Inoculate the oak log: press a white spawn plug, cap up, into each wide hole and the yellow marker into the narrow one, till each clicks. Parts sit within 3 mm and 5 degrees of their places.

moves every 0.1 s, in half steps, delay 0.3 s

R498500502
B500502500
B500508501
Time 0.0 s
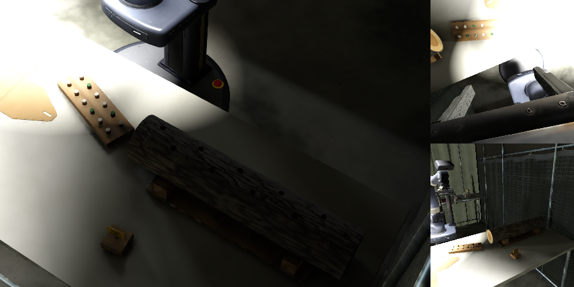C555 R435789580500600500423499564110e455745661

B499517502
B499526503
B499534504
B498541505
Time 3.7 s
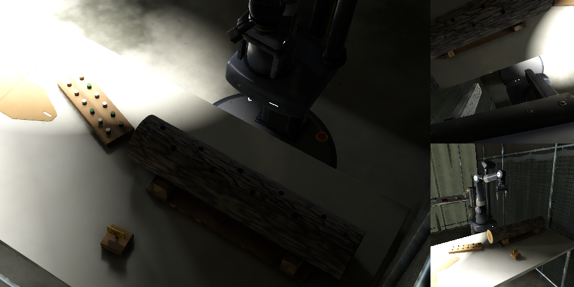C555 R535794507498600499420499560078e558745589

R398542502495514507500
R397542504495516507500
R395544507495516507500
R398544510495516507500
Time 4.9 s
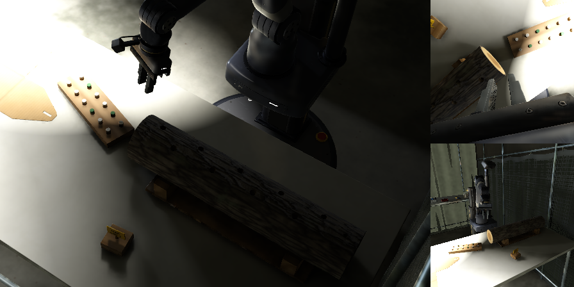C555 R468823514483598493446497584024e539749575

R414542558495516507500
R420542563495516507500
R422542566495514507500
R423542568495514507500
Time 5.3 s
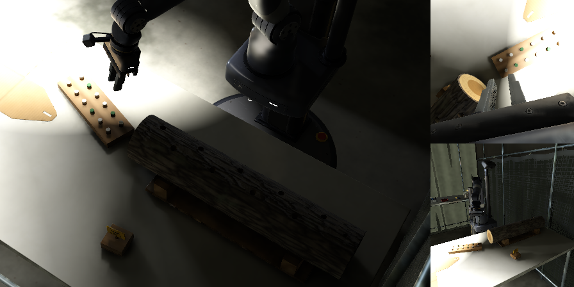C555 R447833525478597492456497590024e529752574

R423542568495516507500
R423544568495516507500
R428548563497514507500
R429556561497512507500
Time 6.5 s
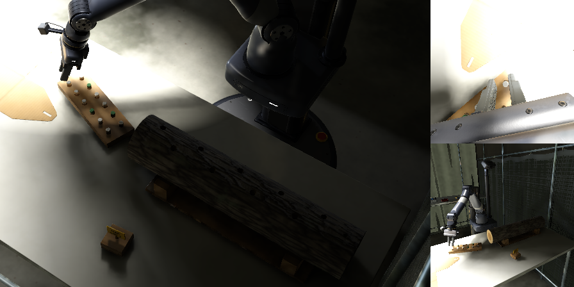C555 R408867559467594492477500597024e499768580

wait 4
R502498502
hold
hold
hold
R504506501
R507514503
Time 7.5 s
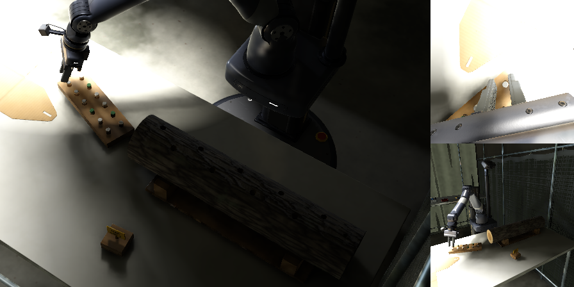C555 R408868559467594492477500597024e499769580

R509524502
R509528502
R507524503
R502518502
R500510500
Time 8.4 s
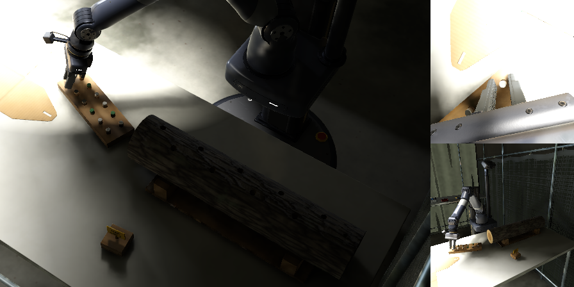C555 R409875560467594492477500597024e497771580

hold
hold
hold
hold
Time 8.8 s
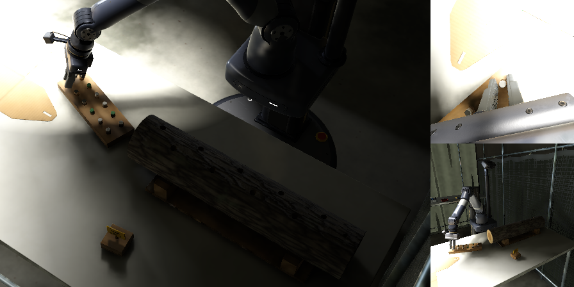C555 R409875560467594492477500597014e497771580

R502496500
R502484500
R502470500
R511446494
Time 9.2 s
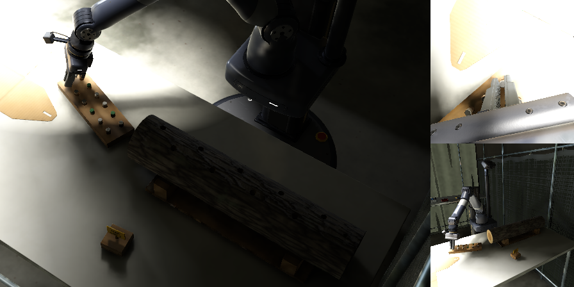C555 R409875560467594492477500597011e497771580

R527430482500496500500
R547430463500486500500
R564440449500480500500
R573452443500478500500
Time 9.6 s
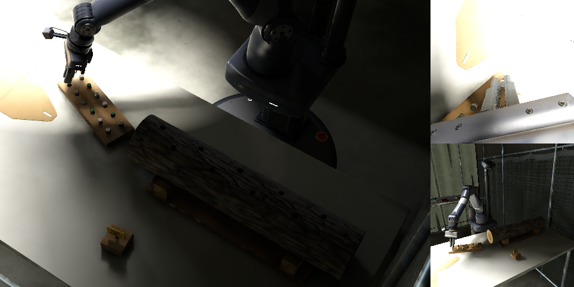C555 R410869559467594492477500597011e500768580

R577456440500476498500
R579458440500476498500
R579458440500478500500
R577460440500478500500
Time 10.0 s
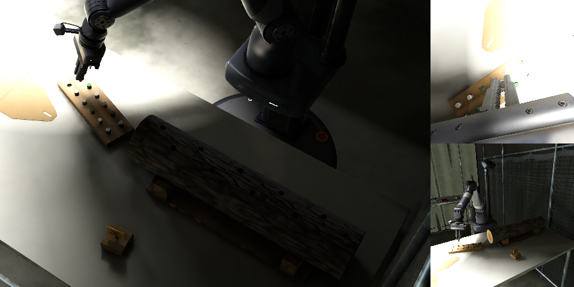C555 R423855549467594488465500594011e513759579

R576458438500476498500
R576458438500476498500
R579462440500476500500
R579468440500476500500
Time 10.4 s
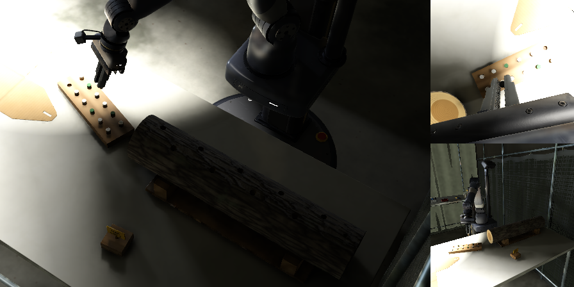C555 R439846535470594483449499586011e525753578

R580472437500476498500
R582482435500478498500
R580492435498480500500
R576500438498484500500
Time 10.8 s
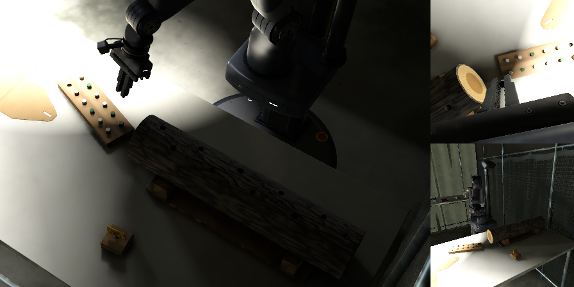C555 R456838521474594478434499575011e536749578

R570506446500490498500
R551506460
R530504477
R514502491
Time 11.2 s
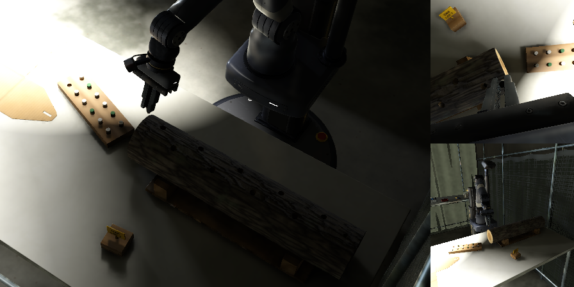C555 R473836506477594474424499565011e542748577

hold
hold
hold
hold
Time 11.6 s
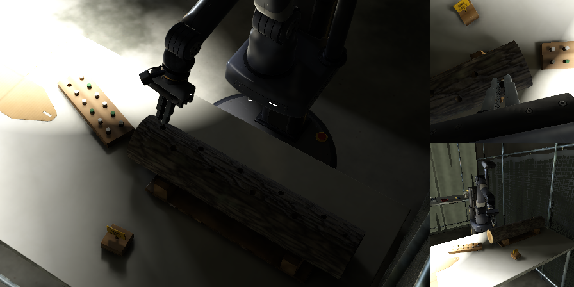C555 R481837499478594474423500563011e544748575

hold
R498500502
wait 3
R498508502
R496516501
R498516500
R500514500
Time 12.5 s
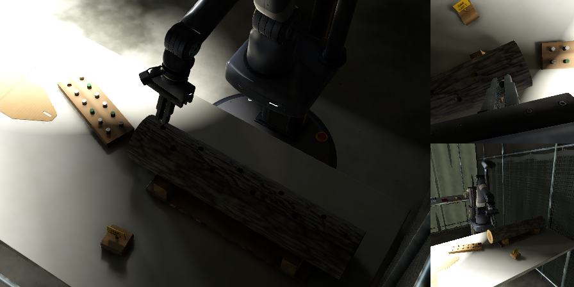C555 R481837500478594474423500564011e544748575

R500514502
R500514502
R500512502
R500510500500500500510
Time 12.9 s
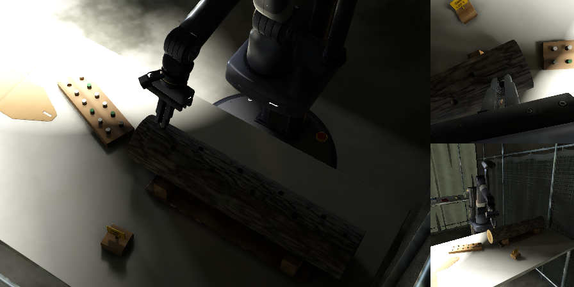C555 R481841500479594474423500564011e542748574

R498506502500500500507
R498502502
hold
hold
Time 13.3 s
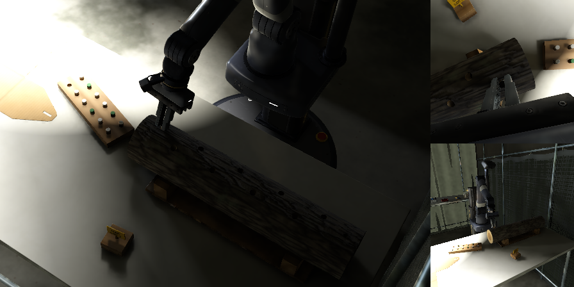C555 R481844499479594474423500563015e542749573

R498494498
R497490495500500500482
R497492497
hold
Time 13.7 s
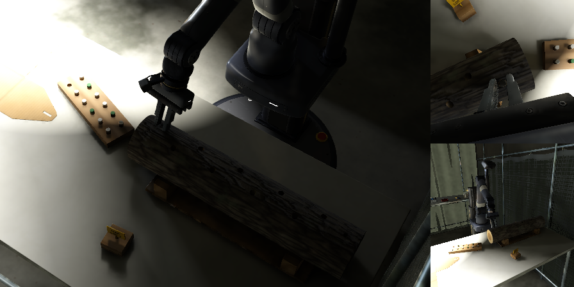C555 R481844500479594474423500564018e542749573

hold
hold
R500510500
R500520502
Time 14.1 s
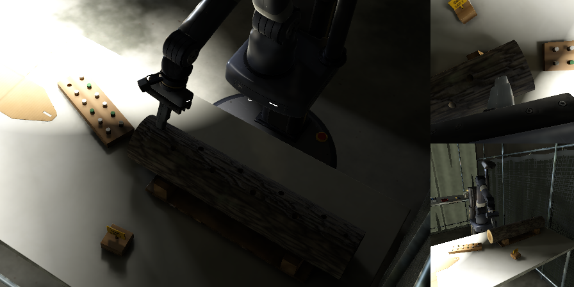C555 R480842499479594474423500563000e541749573

R500520502
R500524502
R500524502
hold
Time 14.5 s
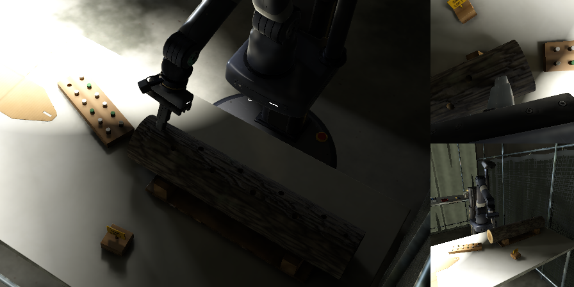C555 R480844499478594473423500563000e541749572

hold
hold
R500508502
R498494502502500500524
R492478510
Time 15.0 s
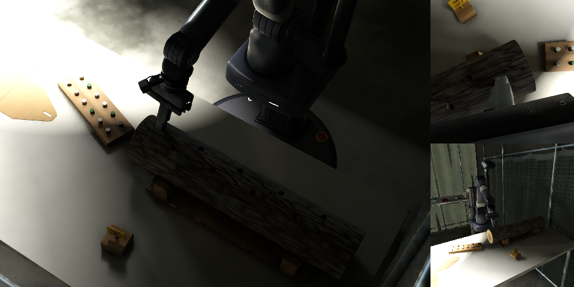C555 R480844499478594473423500564000e541749572

R480466523500502500500
R459474544500508500500
R440490562500514500500
R429504575500522500500
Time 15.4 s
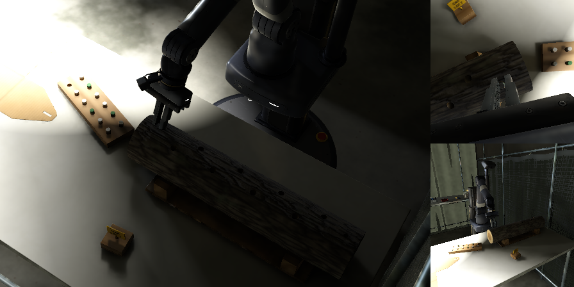C555 R479841500478594474423500564016e542749573

R424510580500526500500
R426518580500528500500
R425522578500528500500
R425528576500528500500
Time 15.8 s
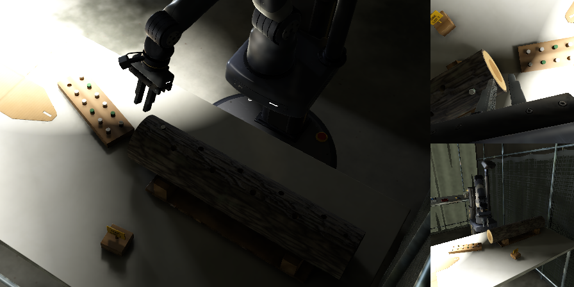C555 R466840514475594476432500573024e540748577

R427532576500528502500
R430532575502528502500
R429534577502528500500
R428534573500528500500
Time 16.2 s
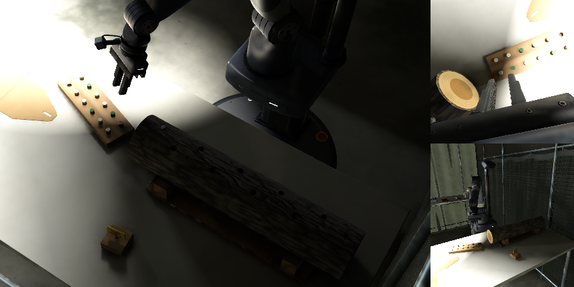C555 R449845532471594482448501586024e533750579

R429534575500528502500
R429534575500526502500
R432538572500522500500
R440550562500514500500
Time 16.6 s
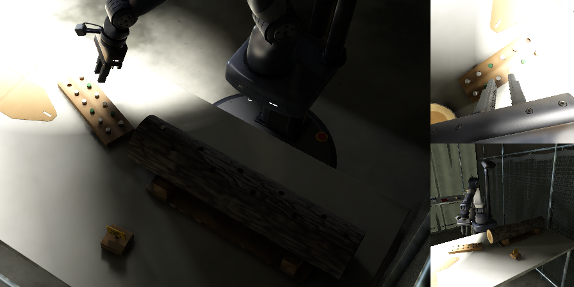C555 R434853549468594489468501595024e523753580

R452558550
R474548528
R490534512
R498516502
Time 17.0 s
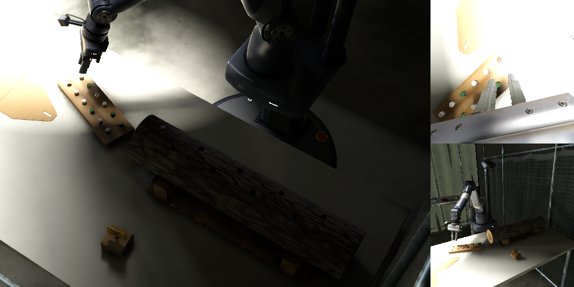C555 R420863564467594493481501598024e510760583

hold
R502500500
hold
hold
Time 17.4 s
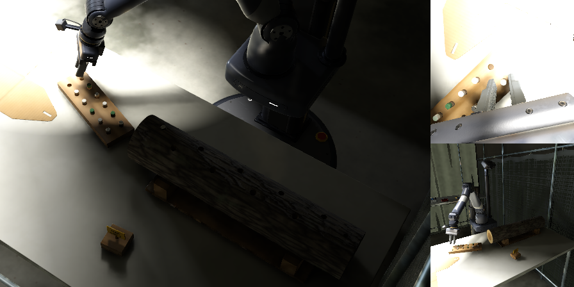C555 R417870566467594493481501598024e504764583

hold
R502498500
R504498499
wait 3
R500504500
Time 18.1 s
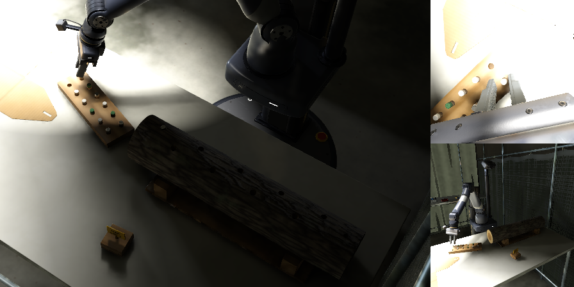C555 R418870566467594493481500598024e504763583

R500512500
R500518500
R500520500
R502518500
R502514502
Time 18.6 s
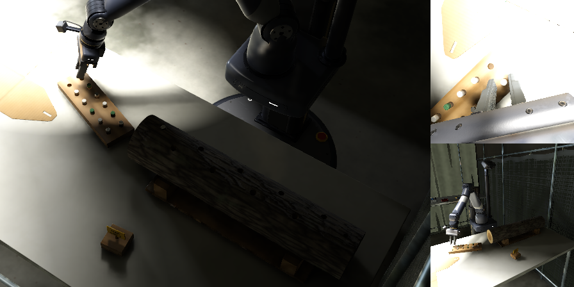C555 R418871566467594493481500598024e504764583

hold
hold
R502498500500500502476
hold
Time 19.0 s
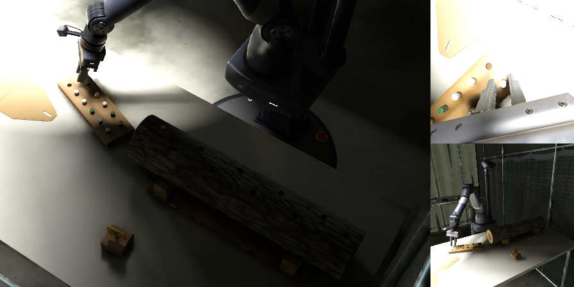C555 R418875566467594493481500598024e502766583

hold
hold
hold
R500500500
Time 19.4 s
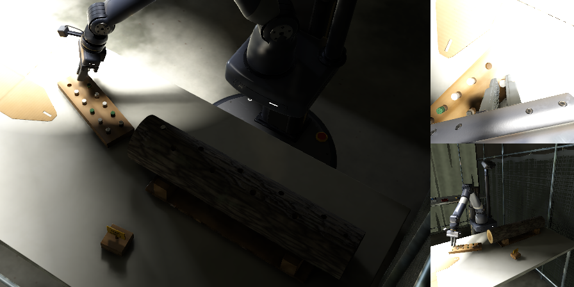C555 R418875566466594493481500598012e502765583

R500498500
R500486502
R502468500
R512444489500498500500
R525428474500496500500
R543432454500488498500
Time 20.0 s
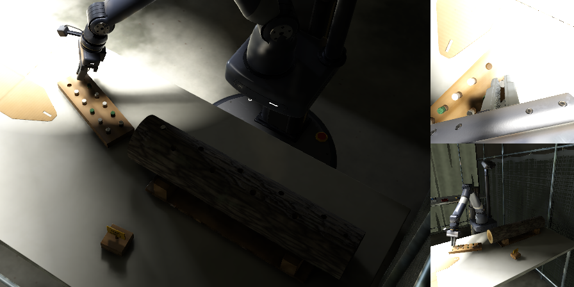C555 R418874566466594493481500598011e503765583

R558444438500478498500
R566450428500474500500
R568458426500474500500
R568460426500474500500
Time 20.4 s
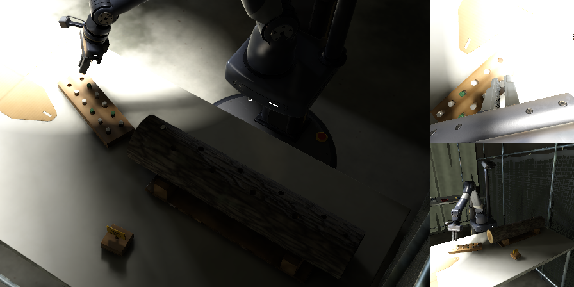C555 R423861560467594492477500597011e511759582

R568458426500474500500
R568458426500474498500
R568458426500476498500
R568460426498476500500
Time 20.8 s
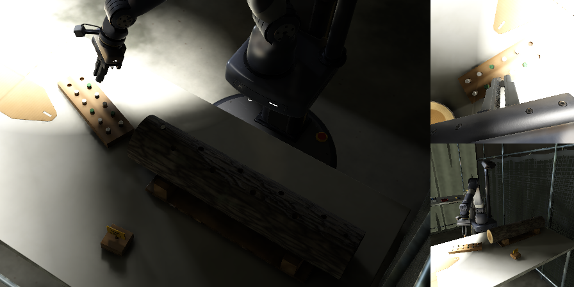C555 R437851544469594486458500591011e524753580

R568460426498474500500
R568462426500474498500
R569466423500474498500
R571476421500474500500
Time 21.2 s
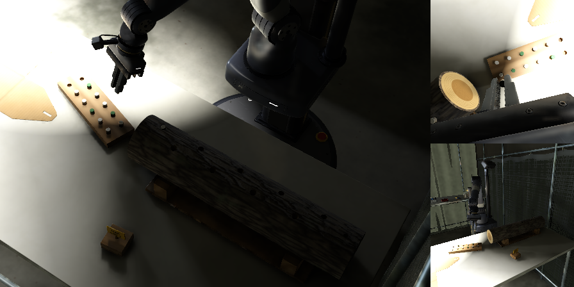C555 R452841527472594480442500581011e534750578

R571488423500474500500
R571498423498474498500
R571506421498476498500
R567512424500484500500
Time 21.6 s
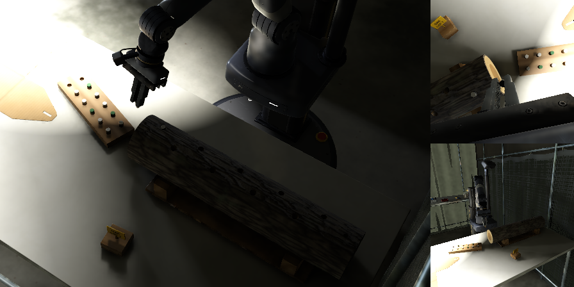C555 R467835509476594475427499568011e540748576

R561516433500492500500
R545512451
R526506472
R512504489
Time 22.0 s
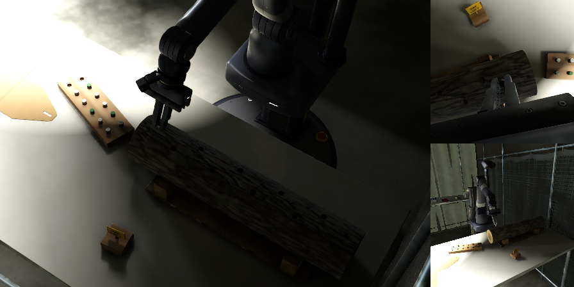C555 R482836491481594472416499555011e541749571

R503500497
hold
hold
hold
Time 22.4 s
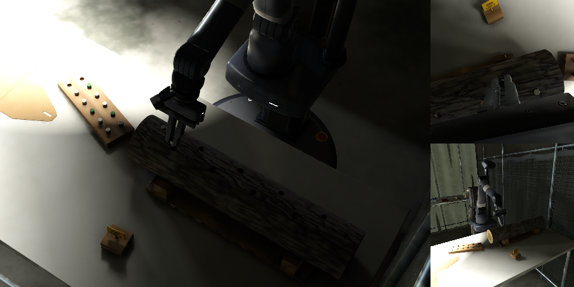C555 R488838483481594471416500554011e542750567

hold
R499500504
R497500505
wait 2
R500498502
